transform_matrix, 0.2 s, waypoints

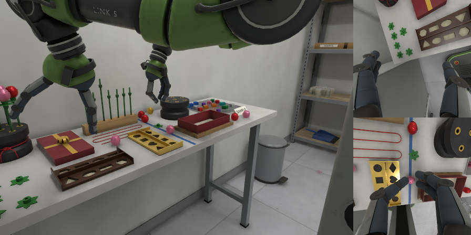R 541 -57 142, 16 -20 -97, 6 -98 21, 13, tips 0 -15 145, 12 15 147, -12 15 147. L 391 352 188, 38 23 -90, -41 -83 -38, 126, tips 0 75 145, 12 -74 147, -12 -74 147. Base. Camera -99 484 334, 67 -67 -31, -71 -71 -1
right matrix: 0.985 0.057 0.164 0.541 0.090 -0.975 -0.202 -0.057 0.148 0.214 -0.966 0.142; gripper: 0.013; thumb: 0.000 -0.015 0.145; index: 0.012 0.015 0.147; middle: -0.012 0.015 0.147
left matrix: 0.827 -0.412 0.382 0.391 -0.516 -0.826 0.227 0.352 0.222 -0.385 -0.896 0.188; gripper: 0.126; thumb: 0.000 0.075 0.145; index: 0.012 -0.074 0.147; middle: -0.012 -0.074 0.147
base: 0.000 0.000 0.000

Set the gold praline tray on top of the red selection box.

right matrix: 0.998 -0.005 0.059 0.488 0.003 -0.993 -0.120 0.022 0.059 0.120 -0.991 0.100; thumb: 0.000 -0.016 0.145; index: 0.012 0.015 0.146; middle: -0.012 0.015 0.146
left matrix: 0.822 -0.415 0.390 0.391 -0.522 -0.823 0.223 0.351 0.228 -0.387 -0.893 0.188
